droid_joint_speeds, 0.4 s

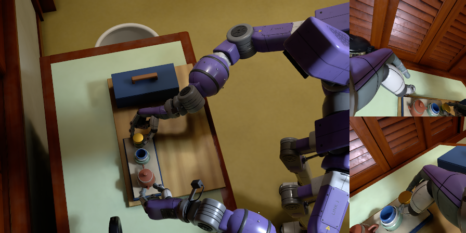R joints 96 14 -75 80 -163 55 -55, 690 90 870, 37 69 -63, 87 -50 -3, 21, tips 16 21 124, 15 70 125, 6 44 63, -10 43 56. L joints 78 73 -36 99 80 -40 68, 620 324 1012, 39 -72 -57, -88 -48 0, 10, tips 15 -29 125, 15 -65 125, 6 -43 74, -10 -40 66. Torso joints 346. Base. Camera 482 869 2438, 5 -48 -87, -100 -8 -2

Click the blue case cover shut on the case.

[0.14, 0.06, 0.07, 0.18, 0.16, 0.30, -0.02, 0.73, 0.000, -0.006, 0.000, 0.001, 0.012, 0.000, 0.000, -0.003, 0.013, 0.000, -0.005, 0.013, 0.00, 0.00, 0.00, 0.00, 0.00, 0.00, 0.00, 0.90, 0.000, 0.000, 0.000, 0.000, 0.000, 0.000, 0.000, 0.000, 0.000, 0.000, 0.000, 0.000, 0.000, 0.000, 0.000, 0.000]
